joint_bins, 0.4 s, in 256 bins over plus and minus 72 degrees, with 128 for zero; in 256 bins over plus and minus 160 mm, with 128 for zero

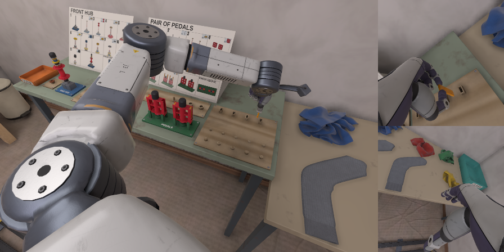R joints 62 100 -41 120 -89 72 -156, 426 -441 253, 0 0 -100, 100 0 0, 96, tips 15 -12 123, 21 106 124, 4 106 125, -13 107 122, -28 104 102. L joints 96 45 -108 93 52 -67 84, 663 273 76, 5 2 -100, -91 -41 -5, 3, tips 18 -33 106, 18 -58 108, 6 -43 67, -10 -41 60, -21 -40 54. Torso joints 673. Base. Head 47 46. Camera 105 59 530, 47 51 -72, 74 -68 0

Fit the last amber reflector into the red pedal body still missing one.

128 128 128 127 128 129 128 255 128 128 128 128 128 128 128 128 128 128 128 128 128 128 128 138 151 133 148 135 120 118 0 128 128 128 128 128 128 128 128 128 128 128 128 128 128 128 126 128 128 128 128 128
